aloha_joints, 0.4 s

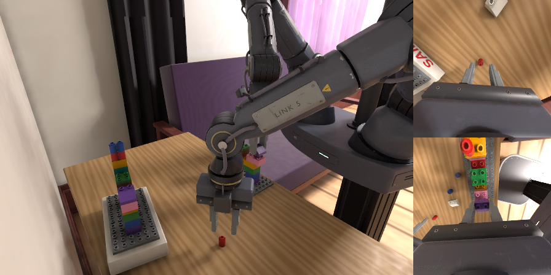R joints -18 45 22 106 -42 52 -41, 383 13 133, 0 0 -100, -94 -33 0, 31. L joints 13 57 22 80 -48 56 -90, 562 192 55, 0 0 -100, -86 51 0, 32. Torso joints 488. Base. Camera 721 558 455, -29 -86 -42, -95 32 -1
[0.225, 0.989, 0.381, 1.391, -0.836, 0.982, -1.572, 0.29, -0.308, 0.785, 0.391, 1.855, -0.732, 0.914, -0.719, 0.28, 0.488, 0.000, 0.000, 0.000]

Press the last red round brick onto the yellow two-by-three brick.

[0.225, 0.989, 0.381, 1.392, -0.836, 0.982, -1.572, 0.29, -0.313, 0.796, 0.383, 1.858, -0.743, 0.903, -0.710, 0.00, 0.488, 0.000, 0.000, 0.000]
